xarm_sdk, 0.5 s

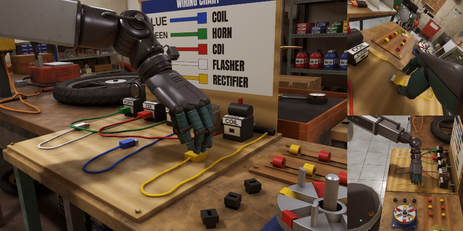R 489 -517 40, 10 -5 -99, -32 -95 2, 39, tips 15 21 122, 21 74 123, 4 75 123, -13 75 119, -28 77 107. Camera -24 -729 237, 87 43 -26, 43 -90 -5
arm.set_servo_cartesian([488.7, -517.0, 40.3, 178.9, -6.4, -18.7])
arm.set_gripper_position(355)
arm.move_thumb(15.0, 20.6, 122.1)
arm.move_index(21.3, 74.2, 123.0)
arm.move_middle(4.1, 74.8, 123.2)
arm.move_ring(-12.5, 75.1, 119.4)
arm.move_little(-27.5, 76.9, 107.3)

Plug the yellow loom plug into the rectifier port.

arm.set_servo_cartesian([492.8, -518.6, 15.9, 179.0, -6.5, -19.2])
arm.set_gripper_position(354)
arm.move_thumb(15.0, 20.1, 122.0)
arm.move_index(21.4, 74.5, 122.9)
arm.move_middle(3.7, 75.1, 122.9)
arm.move_ring(-12.5, 74.9, 119.4)
arm.move_little(-27.3, 77.3, 107.2)
